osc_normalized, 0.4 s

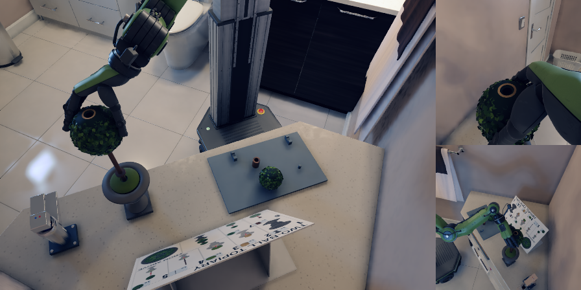R 523 -660 403, 50 -29 -81, -51 -86 -1, 96, tips 16 -13 122, 21 108 123, 4 104 126, -13 101 122. Base. Camera 976 -577 896, -52 23 -82, 39 92 1

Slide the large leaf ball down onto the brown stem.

[-0.003, 0.000, -0.507, -0.001, 0.002, 0.026, -0.86, -0.010, -0.003, 0.001, -0.003, -0.009, 0.006, 0.000, 0.000, 0.000, -0.004, 0.008, 0.001, 0.000, 0.000, 0.000]
